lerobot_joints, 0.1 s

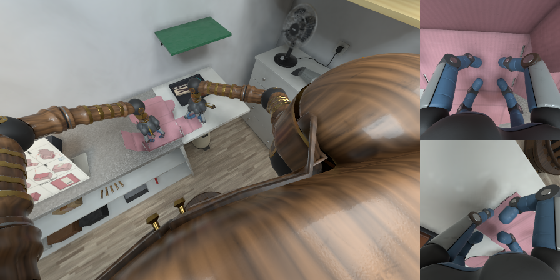R joints 53 59 -97 91 59 -85 -47, 674 -283 22, -1 0 -100, 4 100 0, 14, tips 0 0 178, 34 0 132, 0 34 132, -34 0 132. L joints 18 84 -123 82 88 -56 22, 693 44 21, 0 0 -100, -71 70 0, 56, tips 0 38 179, 38 1 179, 0 -38 179, -38 0 179. Torso joints 523. Base. Camera 91 -35 849, 41 -24 -88, -51 -86 0
{"right_j1.pos": 53.1, "right_j2.pos": 59.4, "right_j3.pos": -97.0, "right_j4.pos": 90.7, "right_j5.pos": 59.4, "right_j6.pos": -84.8, "right_j7.pos": -46.9, "right_grip.pos": 7, "right_thumb_x.pos": 0.0, "right_thumb_y.pos": -0.1, "right_thumb_z.pos": 178.3, "right_index_x.pos": 34.5, "right_index_y.pos": 0.2, "right_index_z.pos": 132.2, "right_middle_x.pos": 0.1, "right_middle_y.pos": 33.9, "right_middle_z.pos": 131.7, "right_ring_x.pos": -34.4, "right_ring_y.pos": 0.3, "right_ring_z.pos": 132.1, "left_j1.pos": 17.7, "left_j2.pos": 84.4, "left_j3.pos": -123.1, "left_j4.pos": 81.9, "left_j5.pos": 88.1, "left_j6.pos": -56.5, "left_j7.pos": 21.9, "left_grip.pos": 29, "left_thumb_x.pos": 0.0, "left_thumb_y.pos": 38.5, "left_thumb_z.pos": 178.7, "left_index_x.pos": 37.9, "left_index_y.pos": 0.5, "left_index_z.pos": 178.5, "left_middle_x.pos": 0.3, "left_middle_y.pos": -37.5, "left_middle_z.pos": 178.6, "left_ring_x.pos": -37.9, "left_ring_y.pos": -0.1, "left_ring_z.pos": 178.9, "t1.pos": 523.1, "forward.pos": 0.0, "left.pos": 0.0, "turn_left.pos": 0.0}

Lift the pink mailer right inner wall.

{"right_j1.pos": 52.8, "right_j2.pos": 59.1, "right_j3.pos": -97.1, "right_j4.pos": 90.5, "right_j5.pos": 59.0, "right_j6.pos": -84.5, "right_j7.pos": -46.7, "right_grip.pos": 7, "right_thumb_x.pos": 0.0, "right_thumb_y.pos": 0.1, "right_thumb_z.pos": 178.0, "right_index_x.pos": 34.4, "right_index_y.pos": 0.3, "right_index_z.pos": 132.4, "right_middle_x.pos": 0.2, "right_middle_y.pos": 34.0, "right_middle_z.pos": 131.6, "right_ring_x.pos": -34.4, "right_ring_y.pos": 0.0, "right_ring_z.pos": 132.4, "left_j1.pos": 17.6, "left_j2.pos": 83.5, "left_j3.pos": -123.5, "left_j4.pos": 81.1, "left_j5.pos": 88.1, "left_j6.pos": -56.1, "left_j7.pos": 21.5, "left_grip.pos": 35, "left_thumb_x.pos": 0.0, "left_thumb_y.pos": 44.0, "left_thumb_z.pos": 181.0, "left_index_x.pos": 43.9, "left_index_y.pos": -0.4, "left_index_z.pos": 181.5, "left_middle_x.pos": -1.4, "left_middle_y.pos": -43.9, "left_middle_z.pos": 180.7, "left_ring_x.pos": -41.4, "left_ring_y.pos": 0.1, "left_ring_z.pos": 180.9, "t1.pos": 522.2, "forward.pos": 0.0, "left.pos": 0.1, "turn_left.pos": 0.0}
